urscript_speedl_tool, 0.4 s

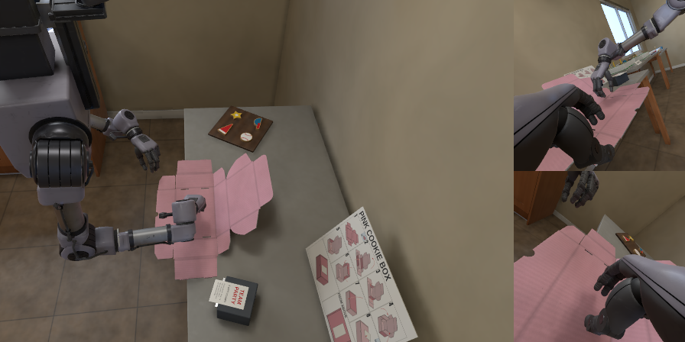R -146 1191 774, 9 100 3, 2 -3 100, 41, tips 15 19 124, 23 75 125, 5 75 126, -11 40 66, -27 38 60. L -344 1176 983, 23 85 -48, -74 47 49, 42, tips 15 -18 124, 23 -75 125, 5 -75 125, -11 -40 66, -27 -38 59. Base. Camera 1252, 6 76 65, 100 -8 0

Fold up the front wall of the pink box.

speedl(in_tool([0.000, 0.000, 0.000, 0.00, 0.00, 0.00]), a=5) # right
rq_move(146) # right
set_thumb([0.000, 0.000, 0.000]) # right
set_index([0.000, 0.000, 0.000]) # right
set_middle([0.000, 0.000, 0.000]) # right
set_ring([0.000, 0.000, 0.000]) # right
set_little([0.000, 0.000, 0.000]) # right
speedl(in_tool([0.000, 0.000, 0.000, 0.00, 0.00, 0.00]), a=5) # left
rq_move(142) # left
set_thumb([0.000, 0.000, 0.000]) # left
set_index([0.000, 0.000, 0.000]) # left
set_middle([0.000, 0.000, 0.000]) # left
set_ring([0.000, 0.000, 0.000]) # left
set_little([0.000, 0.000, 0.000]) # left
set_base([0.036, -0.004, -0.096])
